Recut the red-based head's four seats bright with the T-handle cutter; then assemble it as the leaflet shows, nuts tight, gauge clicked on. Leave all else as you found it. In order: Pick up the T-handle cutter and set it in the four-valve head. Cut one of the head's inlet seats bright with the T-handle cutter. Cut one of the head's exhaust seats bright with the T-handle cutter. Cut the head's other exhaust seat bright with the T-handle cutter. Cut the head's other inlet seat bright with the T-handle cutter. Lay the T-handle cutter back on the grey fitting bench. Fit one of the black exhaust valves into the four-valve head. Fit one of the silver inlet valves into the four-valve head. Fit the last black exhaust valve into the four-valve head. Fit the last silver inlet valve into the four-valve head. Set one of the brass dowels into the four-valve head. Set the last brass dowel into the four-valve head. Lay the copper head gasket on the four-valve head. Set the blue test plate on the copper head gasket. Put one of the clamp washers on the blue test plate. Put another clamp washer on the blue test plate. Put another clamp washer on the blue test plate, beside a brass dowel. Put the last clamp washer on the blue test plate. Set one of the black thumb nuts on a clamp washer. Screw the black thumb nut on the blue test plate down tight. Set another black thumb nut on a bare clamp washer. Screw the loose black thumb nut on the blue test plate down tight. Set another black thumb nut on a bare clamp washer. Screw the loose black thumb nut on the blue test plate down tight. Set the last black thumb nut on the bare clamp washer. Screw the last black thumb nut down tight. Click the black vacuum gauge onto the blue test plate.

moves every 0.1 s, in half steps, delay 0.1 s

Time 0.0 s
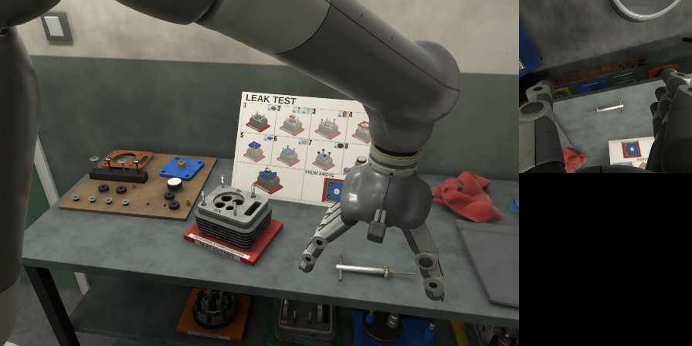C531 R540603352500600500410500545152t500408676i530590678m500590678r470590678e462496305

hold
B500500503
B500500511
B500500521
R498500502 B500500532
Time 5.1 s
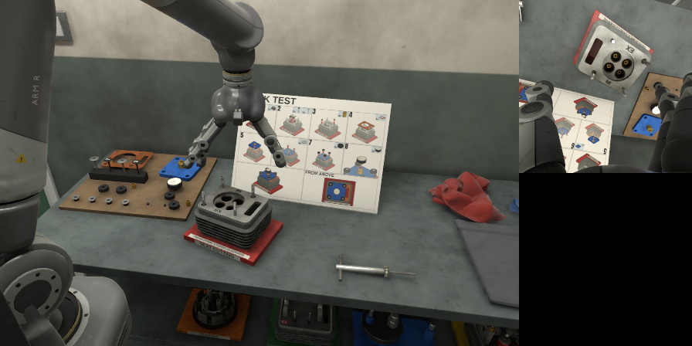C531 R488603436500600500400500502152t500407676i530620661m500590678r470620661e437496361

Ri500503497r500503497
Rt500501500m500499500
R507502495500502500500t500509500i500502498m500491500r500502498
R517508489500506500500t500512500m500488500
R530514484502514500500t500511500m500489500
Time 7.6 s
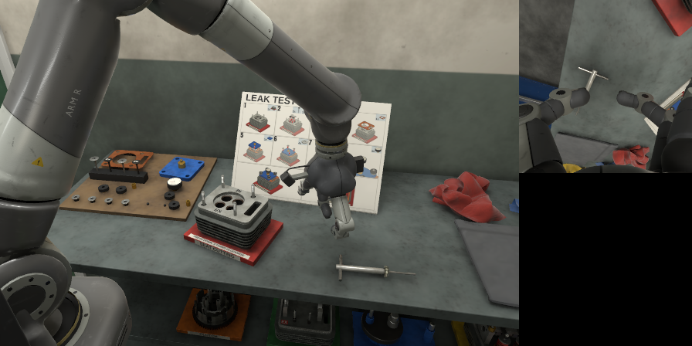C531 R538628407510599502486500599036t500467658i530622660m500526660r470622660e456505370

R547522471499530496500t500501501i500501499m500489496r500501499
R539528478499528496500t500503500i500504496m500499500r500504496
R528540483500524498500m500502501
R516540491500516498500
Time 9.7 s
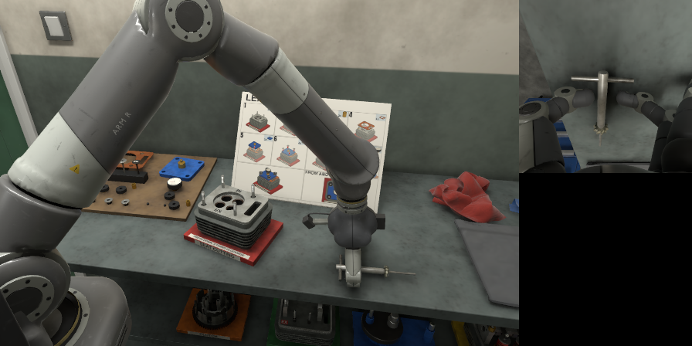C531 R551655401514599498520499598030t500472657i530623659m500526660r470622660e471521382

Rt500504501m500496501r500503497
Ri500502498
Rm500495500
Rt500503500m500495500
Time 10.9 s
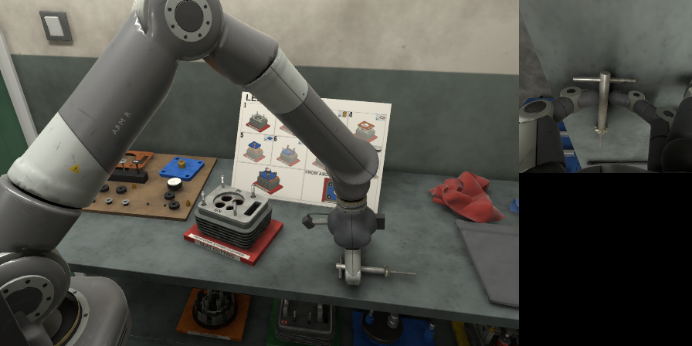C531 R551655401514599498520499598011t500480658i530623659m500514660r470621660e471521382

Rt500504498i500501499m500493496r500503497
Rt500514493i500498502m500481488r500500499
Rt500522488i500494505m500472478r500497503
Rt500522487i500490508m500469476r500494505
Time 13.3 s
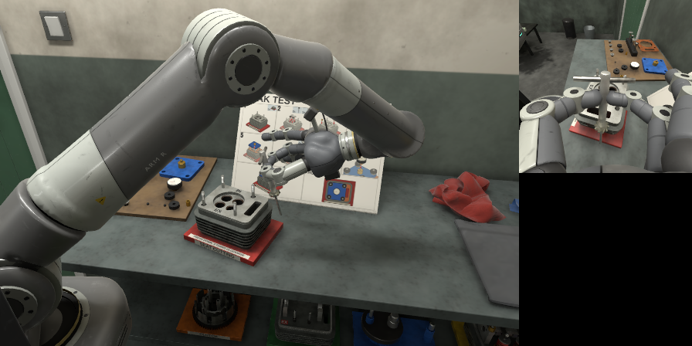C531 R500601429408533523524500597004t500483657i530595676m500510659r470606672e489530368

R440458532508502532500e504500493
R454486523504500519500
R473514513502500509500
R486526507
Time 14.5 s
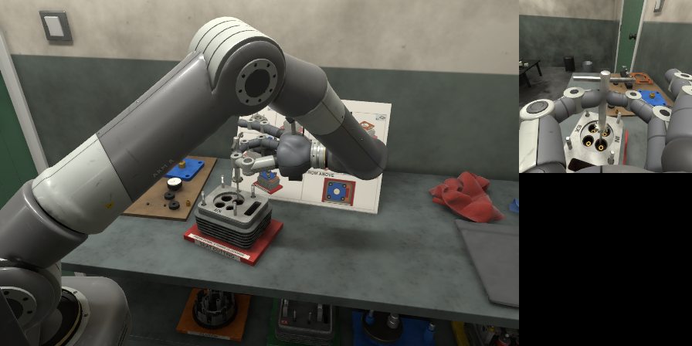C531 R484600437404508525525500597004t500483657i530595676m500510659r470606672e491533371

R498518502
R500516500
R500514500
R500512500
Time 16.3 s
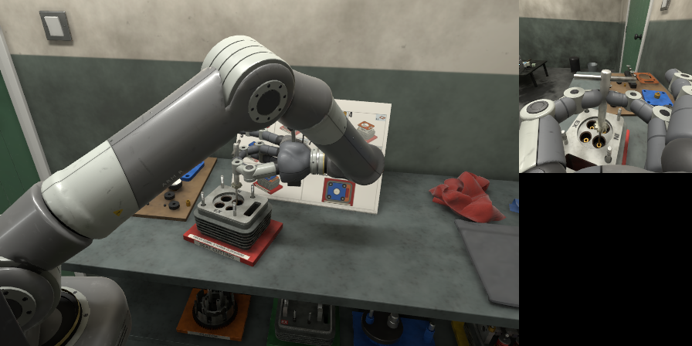C531 R484604438402508520520501598004t500484657i530595676m500510659r470606672e493538372

R496506497503516496500
R512506492505514507500
R520508492505508515500
R520508494503498515500
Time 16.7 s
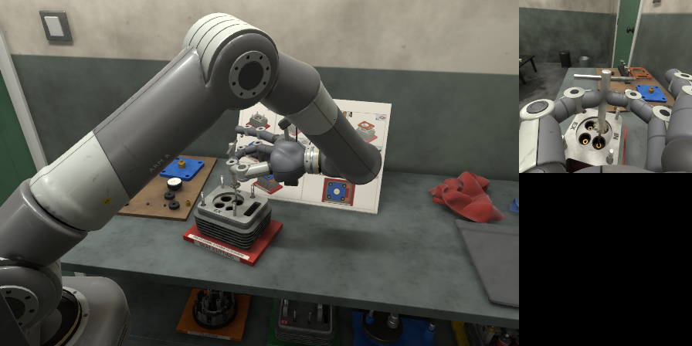C531 R484604437405510530530500596003t500484657i530595676m500510659r470606672e492534371

R513502499501490513500
R498500502500490500500
R487502503498496489500e480484518
R487502501
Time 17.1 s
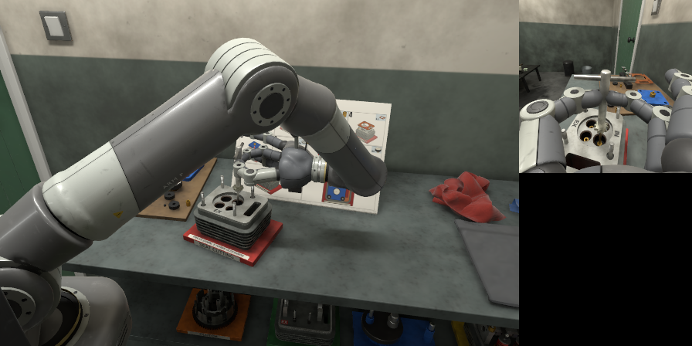C531 R485605437403505525525500597003t500484657i530595676m500510659r470606672e493537372

R496504501499500496500
hold
hold
hold
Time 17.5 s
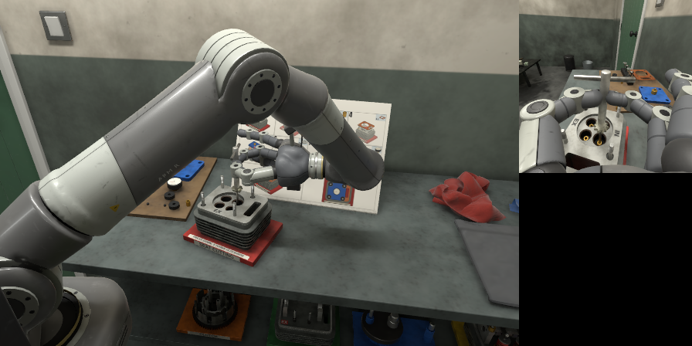C531 R484606437403508525525500597003t500484657i530595676m500510659r470606672e492537372

hold
R500510500
R500520500
R500536500
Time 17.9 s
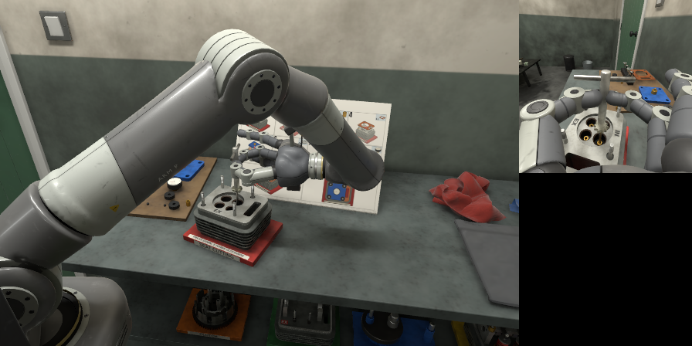C531 R484606437403508525525500597003t500484657i530595676m500510659r470606672e493537373

R500548502
R499548504
R499542506
R497528505
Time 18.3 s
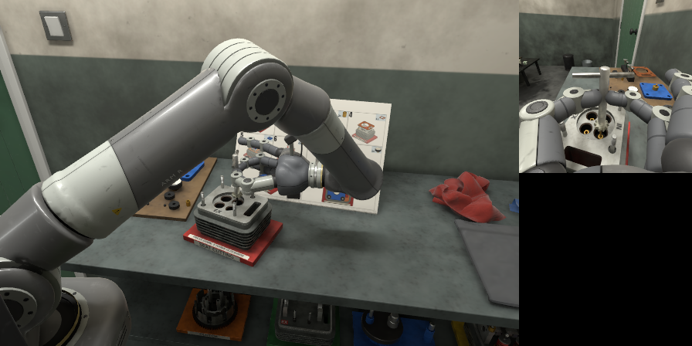C531 R485613437404508525525500597004t500483657i530595676m500510659r470606672e495541374

hold
hold
hold
Rt500518489m500472479r500503498
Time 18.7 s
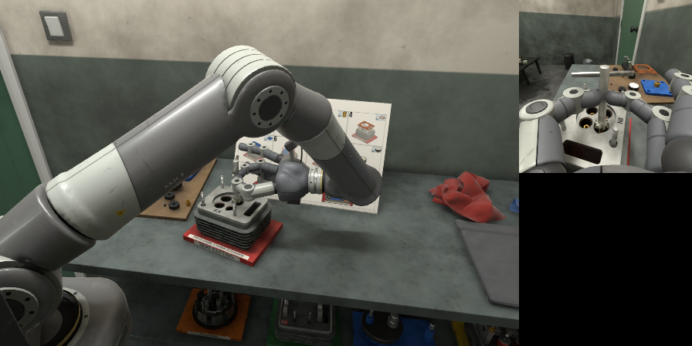C531 R485615437403508525525500597004t500483657i530595676m500510659r470606672e495542374

Rt500513498i500505498m500476489r500505496
Rt500488517i500514493m500508515
R494500507t500450524i500520489m500553524r500513490
Rt500434517i500521486m500576518r500513490
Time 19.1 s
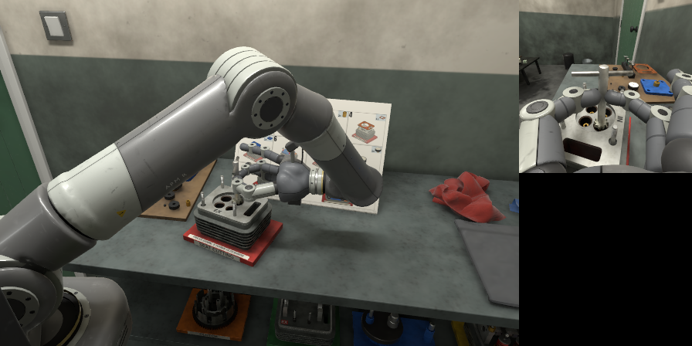C531 R486615437404508525525500597011t500477666i530604672m500511668r470606672e495543374

Rt500439504i500515489m500562505
Rt500464495i500511491m500533495
Rt500484495m500517495r500507494
Rt500493497m500510497
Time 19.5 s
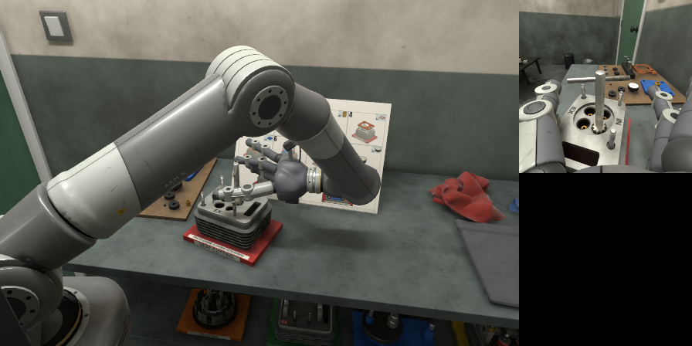C531 R484615438403508524525500597143t500414679i530622660m500581681r470613667e495542375

Rt500501498m500500498r500512490
R500500500500498498500t500509499m500490499
R500498500499498496500t500510499m500489499
R500496500498496491500t500511499m500489499
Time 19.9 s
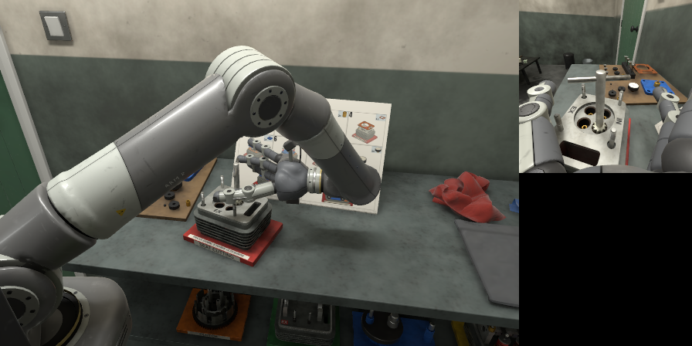C531 R484615438403509524524500597142t500416676i530625657m500581678r470621660e494542375

R500494500497492487500t500509500m500489500
R500492500496490481500t500507500m500488500
R500490500497488477500t500506500m500487500
R500486500497486475500t500506500m500488500
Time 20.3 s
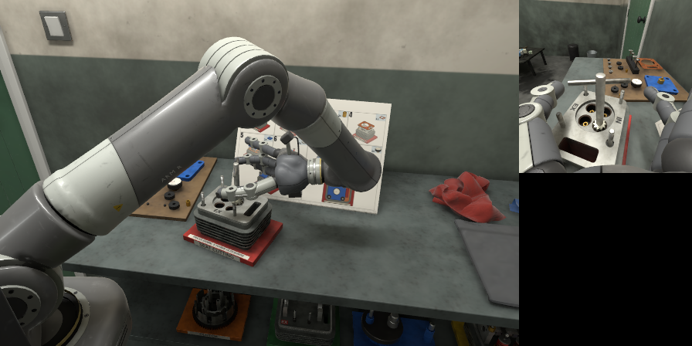C531 R484614437404521518518500598118t500426676i530625657m500567678r470623659e490537376

R500484502496486473500t500507500m500488500
R500482502496484469500t500508499m500487500
R500480502497482465500t500509499m500488500
R500478500498480463500t500509500m500488500e448454514
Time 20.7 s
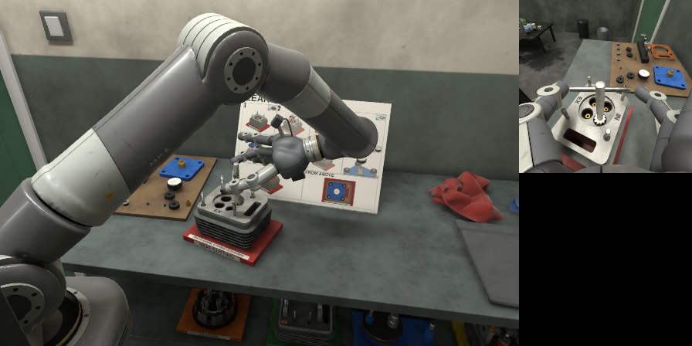C531 R484611437409542506507500600095t500434676i530625657m500552678r470623659e482529379

R498476502500480463500t500509500m500488500e445452511
R498474502502480462500t500510500m500488500
R498476500502478460500t500510500m500488500
R498478500504478460500t500504500m500488500
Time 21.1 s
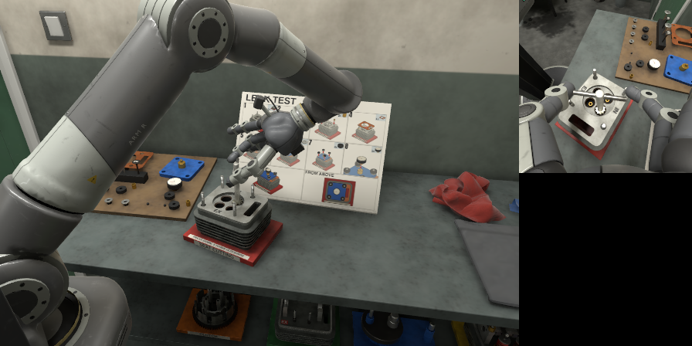C531 R485607437423563495494500600075t500442676i530625657m500540678r470623659e473521380

R498480502506478460500t500501500m500497500r500502498
R498482502508478461500t500515499i500498502m500481494r500499500
R496486499510480461500t500531495i500495505m500463483r500497503
R496490499510480463500t500545488i500492507m500447470r500494505
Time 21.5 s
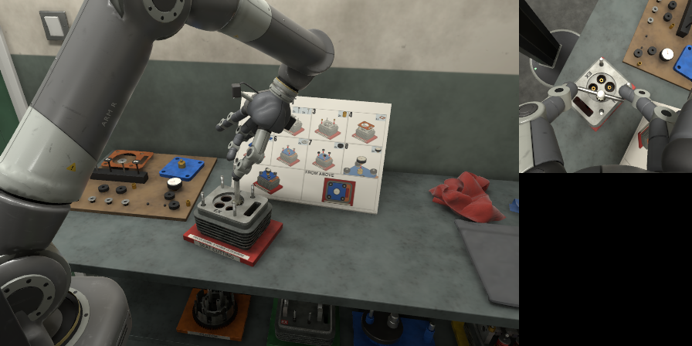C531 R485603437447584488477500597058t500447676i530624657m500529677r470622660e460510377

R496494499510480463500t500540487i500492507m500459476r500493505
R496498499511482466500t500531488i500492506m500480490r500492506
R496500497512484470500t500497505i500506494m500533518r500508493
R498500498512484472500i500508493
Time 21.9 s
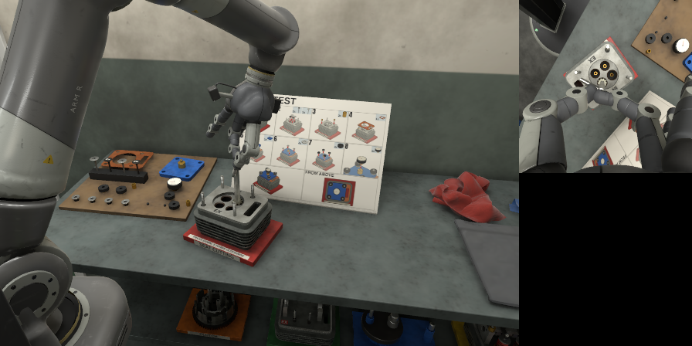C531 R485602437476596490462500592000t500477672i530614666m500494663r470613667e445500369

R498502498511486476500i500510492
R496508499510488480500t500496502m500525509r500505496
R498506500510490482500t500499500m500508501
R498502498507492487500t500499500m500502500
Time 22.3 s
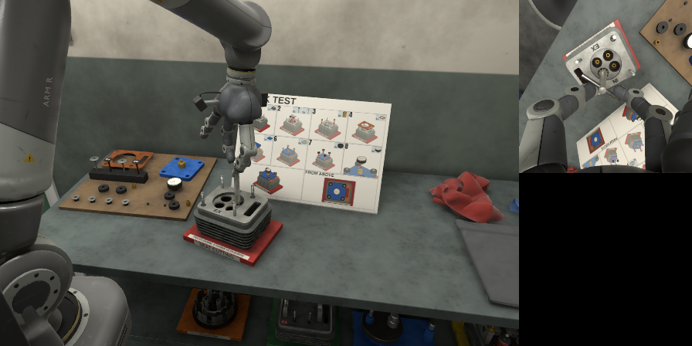C531 R485603437492600496454500589028t500473676i530625657m500524678r470624658e439497364

R498502498506494491500
R500502500503496495500m500499500
R500502500
hold
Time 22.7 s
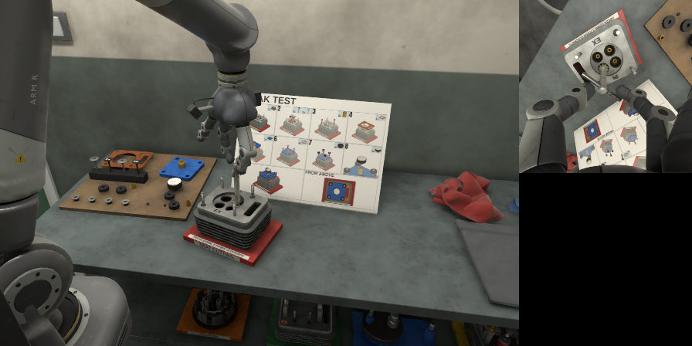C531 R485604436500600500449500586031t500472676i530625657m500526678r470625657e436495360

hold
hold
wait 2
Rt500505500m500495500
hold
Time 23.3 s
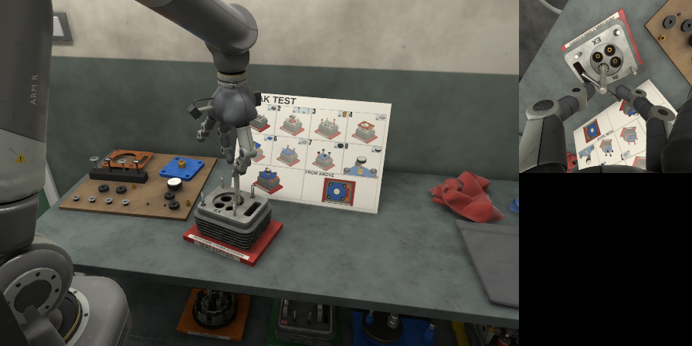C531 R485604436500600500449500586029t500472676i530625657m500525678r470625657e436495360

Rt500505500m500495500
Rt500501500m500495500
Rm500495500
Rm500495500
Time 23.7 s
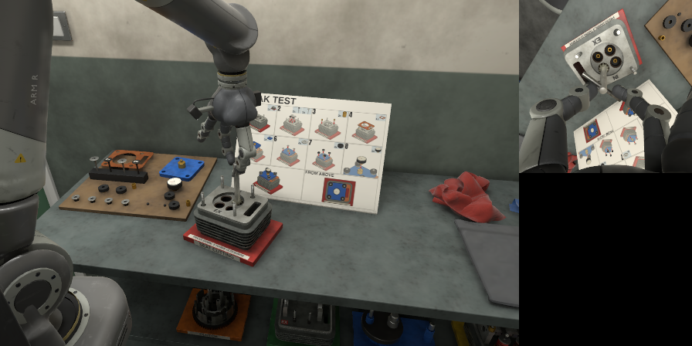C531 R485604436500600500449500586020t500476676i530625657m500519678r470625657e436495360

Rm500495500
Rm500495500
Rt500506498i500499501m500493497r500499501
Rt500508498i500498502m500493497r500498502
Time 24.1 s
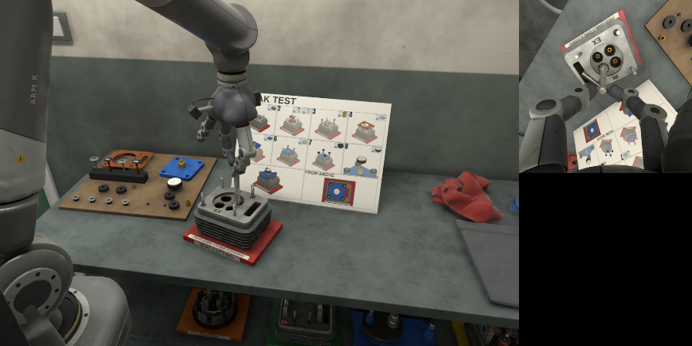C531 R485604436500600500449500586015t500476676i530625657m500514678r470625657e436495360

R500500498500484498500i500497503r500497502
R499498496500454498500m500495499r500497502
R499496496500434500500t500505499i500497502m500494498r500498502
R500498498500428500500t500506498i500498502m500492497r500495504
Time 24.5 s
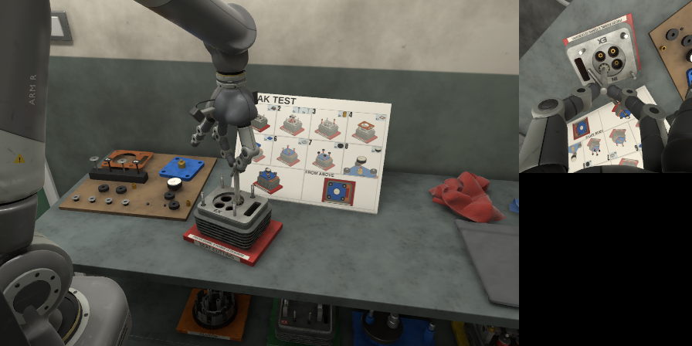C531 R485604436500600500426500567009t500480675i530621660m500512677r470621660e436495359

R500500500500444500500t500507498i500498502m500490496
R500498500500474500500i500496503m500489496r500498502
R500498500500494500500t500508498i500498501m500488495
Rt500509497m500486494
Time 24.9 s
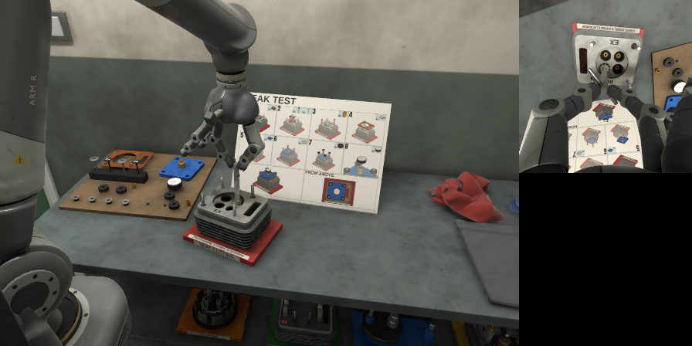C531 R485604436500600500411500546008t500480675i530615665m500512677r470615665e437495359

Rt500510497m500485494r500503497
R500500500500480500500t500510496i500505496m500484493r500501499
R500502500500444500500t500511496i500505496m500483493
R500508498500440500500t500512495i500504497m500481491
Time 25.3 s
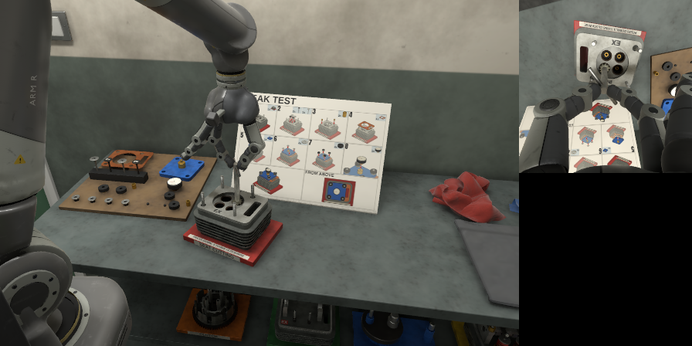C531 R485604436500600500404500528007t500481675i530614666m500512677r470615665e437495359

R500516498500468500500
R500524500500514500500t500513495m500479491r500503498
R500526500500562502500
R500524500500590502500t500515494i500501499m500478490r500502498
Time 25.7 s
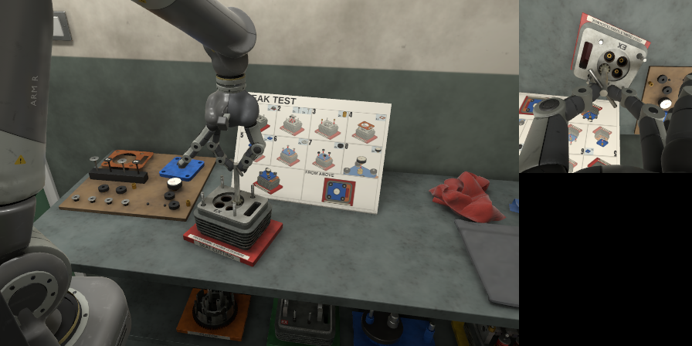C531 R484606436500600501403500526007t500481675i530616664m500511677r470616665e437495359

R500520500498598500500m500477489
R500516500498600500500t500516493m500476488r500499501
R498510498500600502500t500517493i500501499m500475488r500496503
R498510498500600502500t500518493m500474488
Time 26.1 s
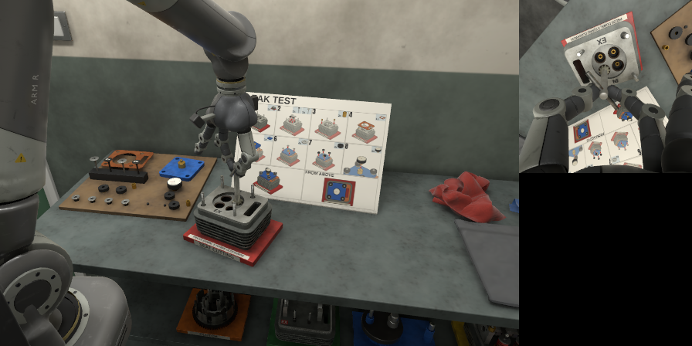C531 R485607436500600500453500588006t500481675i530613666m500511677r470616664e436495361

R498510498500600500500t500518492m500473486r500498501
R496510497500600500500t500519492i500503498m500472486r500498501
R496510497500600502500i500503498m500471485r500497502
R496510499500600502500t500520491m500470484r500495503
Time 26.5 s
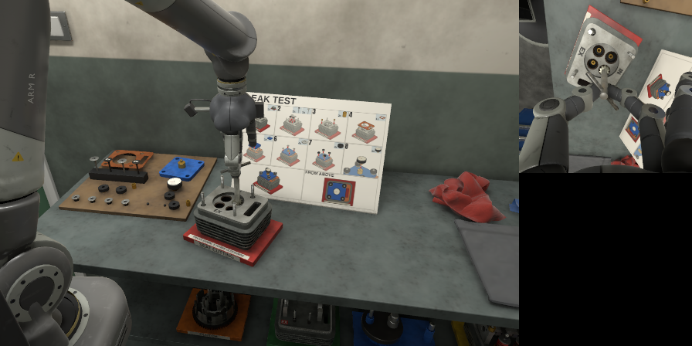C531 R485607436501600501515499599006t500482675i530613667m500511677r470612667e435495361

R494510499500600502500
R494510499500600502500t500522490i500499500m500468483r500496502
R494510499500602502500m500467482r500497502
R494510501500604502500
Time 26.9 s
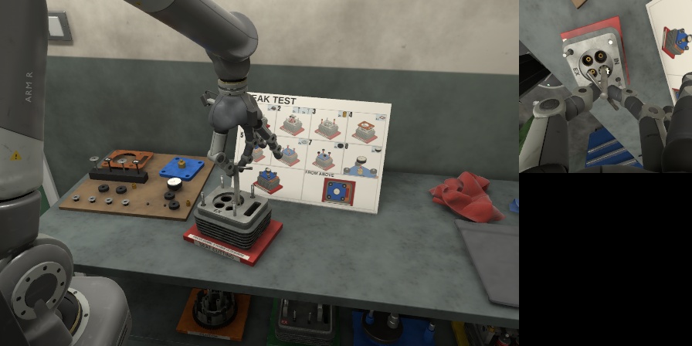C531 R485607436500600501584499554006t500482675i530613666m500511677r470607670e433495363

R494510501498604502500t500523489i500495503m500465480r500498501
R494510501498604502500t500524489i500493505m500464480r500498501
R493510503500604500500t500525488i500492505m500463479r500498501
R493510503500604500500
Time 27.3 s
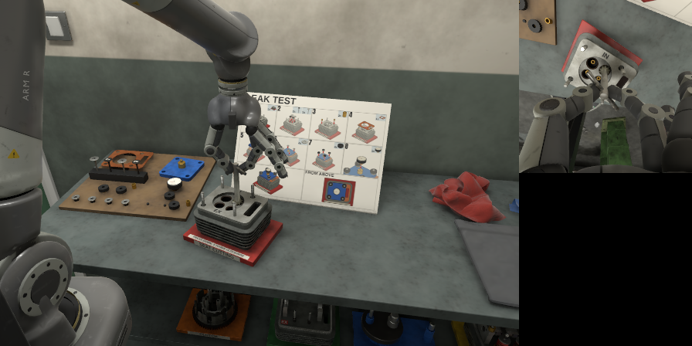C531 R485607435501600500598499480006t500482675i530607670m500511677r470604671e431496364

R493510503500604502500t500526488m500461477r500498501
R495510503500604502500t500526487i500497501m500460476
R495510503500604502500
R495510505500604500500t500527486i500498501m500459474r500498501
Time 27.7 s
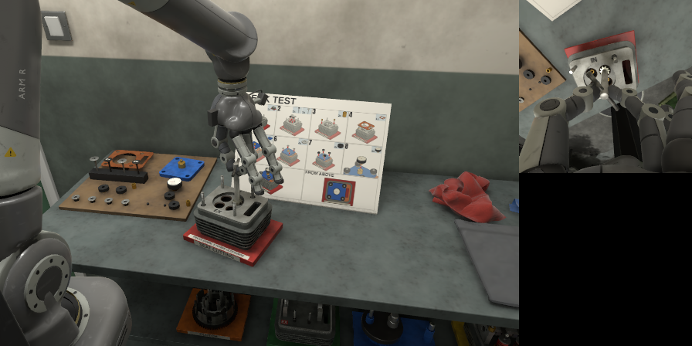C531 R485607435500600500563500423006t500483675i530603672m500512677r470603672e430496365

R495510505500604500500t500528486i500498501m500458474r500498501
R497510505502602500500m500457473r500498501
R497510504502602500500t500529485i500498501m500456472r500498501
R497510504500574500500i500498501m500455471r500498501
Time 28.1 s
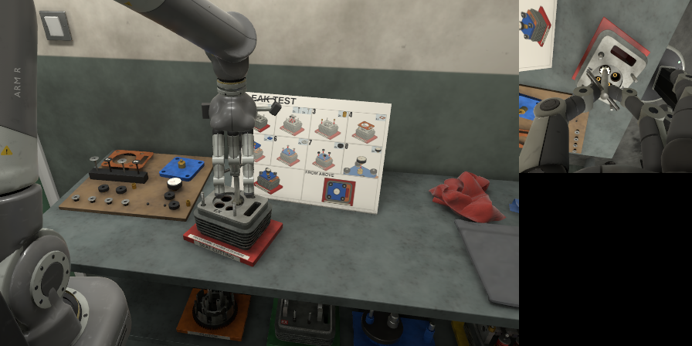C531 R485607435500600500482500402006t500483675i530601673m500511676r470601673e427496367

R499510506500532502500t500530484m500455470r500498501
Rt500531483i500498501m500454469r500498501
R499510504500502500500
Rt500532482i500498501m500452467r500498501
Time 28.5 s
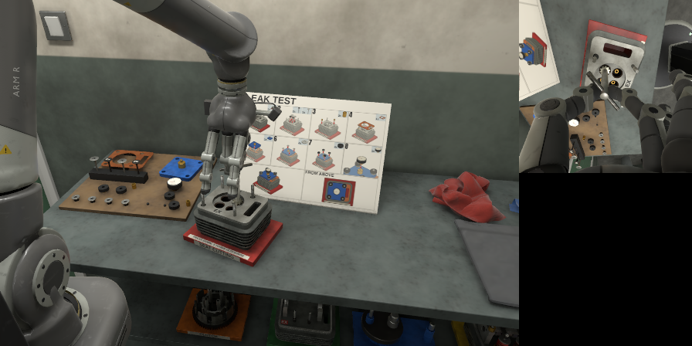C531 R485607435500600500469500405005t500483674i530599674m500512676r470599674e427496367

hold
R497506504t500533482i500498501m500451466r500498501
R497500504
R499500504t500534480i500497501m500450464r500497501
R499500504
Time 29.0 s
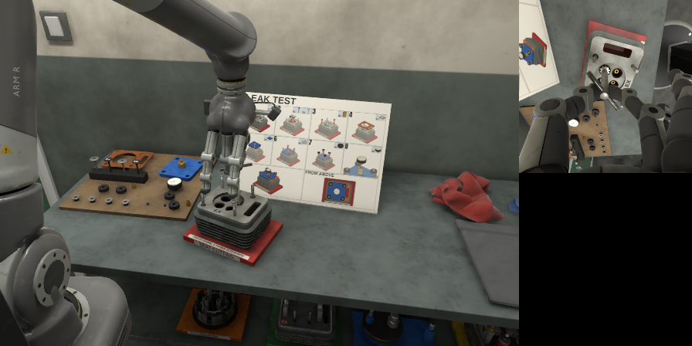C531 R485607435500600499469499405005t500483674i530597675m500511677r470597675e427496367

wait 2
Rt500523489m500464480
Rt500506498m500491497
Rt500499500m500501500
Rt500498500m500502500
Rt500497499m500502499
Rt500495500i500504498m500505500r500504498
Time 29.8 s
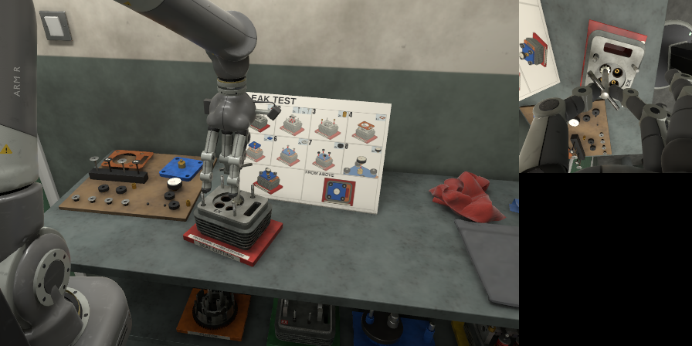C531 R485607436500600500469500405011t500481675i530595676m500515678r470595676e427496367

Rt500494500i500514493m500507500r500517491
Rt500497501i500522488m500508501r500520489
R500496500500506500500i500520488m500504501r500516490
R500486500500524500500t500499501i500514490r500513490
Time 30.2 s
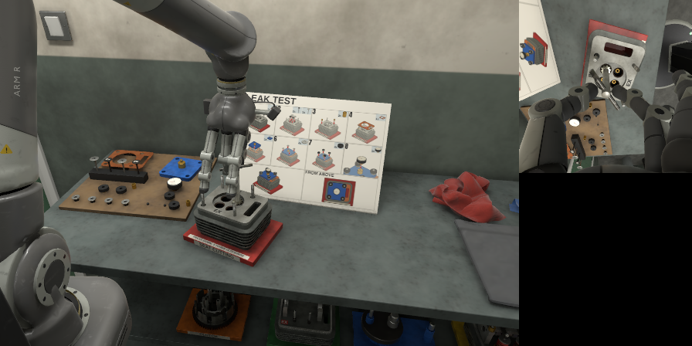C531 R484607436500600500468500405023t500476675i530612667m500522678r470611667e427496367

R500480500500534500500i500509493r500511492
R500486498500522500500i500506495r500507494
R500496500i500504497r500504497
hold
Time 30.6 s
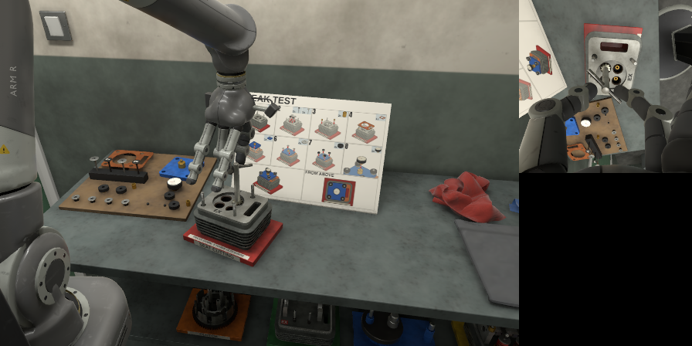C531 R485604435500600500452500412024t500475676i530624658m500523678r470623659e426496366

Rr500504496
Rt500505500i500501499m500494500r500503497
hold
Rt500505500m500494500
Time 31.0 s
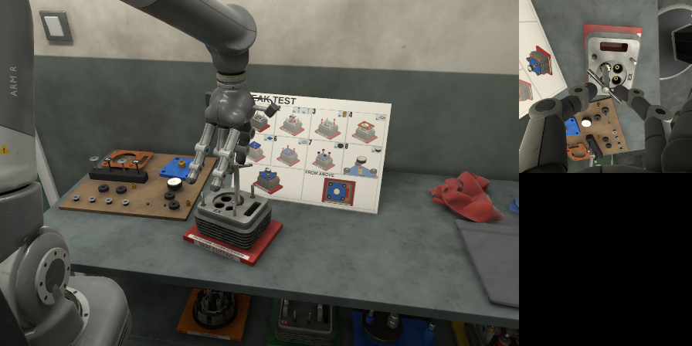C531 R485604436500600500452500412020t500477676i530624657m500521678r470622659e426496366

Rt500505500m500499500
Rt500505500
R500500500t500505500
Rt500501499m500495498
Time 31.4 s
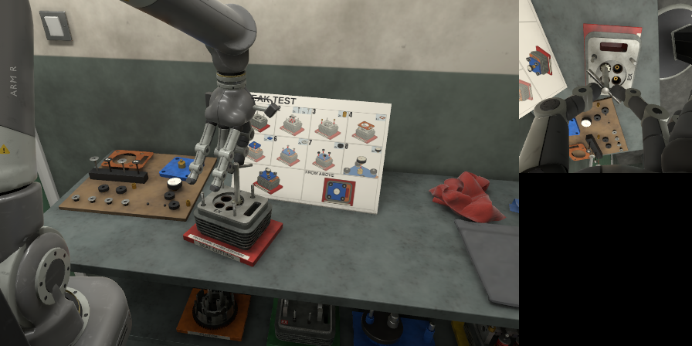C531 R485604436500600500453500412014t500482676i530625657m500519679r470622660e426496366

Rt500512495i500496503m500477490r500500499
Rt500521489i500493506m500463481r500496503
Rt500526486i500493506m500461478r500493505
R500498500500488500500t500523488i500492506m500467482r500493505
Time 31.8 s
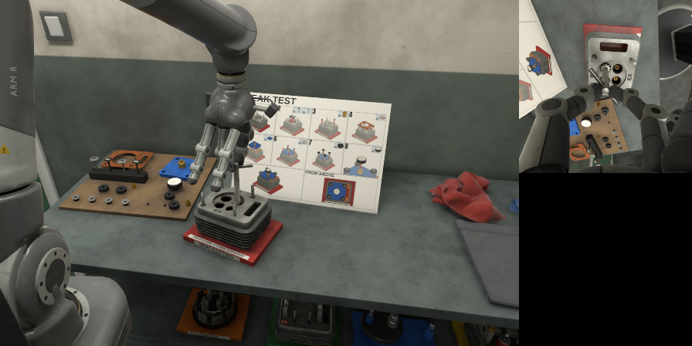C531 R485604436500600500453500412006t500484675i530620661m500514677r470616665e426496366

R500496500500450500500t500518492i500492506m500474488r500495504
R500496500500414500500t500520491i500492506m500471486
R500496500502400500500t500523488i500492505m500466481
R500498500502400500500t500528484i500492505m500458474
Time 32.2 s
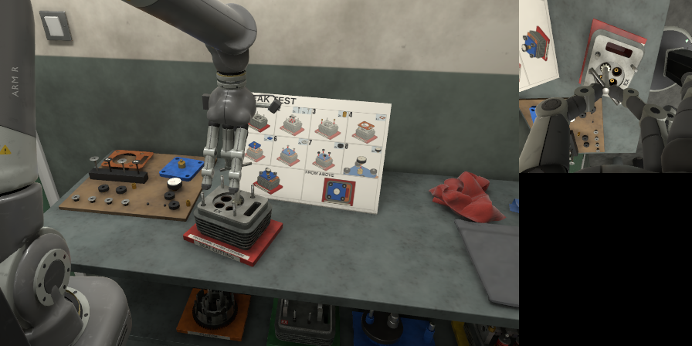C531 R485604436500600499496499400006t500484675i530611668m500514677r470608670e428495365

R500498500500400500500t500531482i500493504m500454470
R500498502500400500500t500534479i500492504m500450465r500499500
R500498502500400500500
R500498502502400500500i500494503r500498501
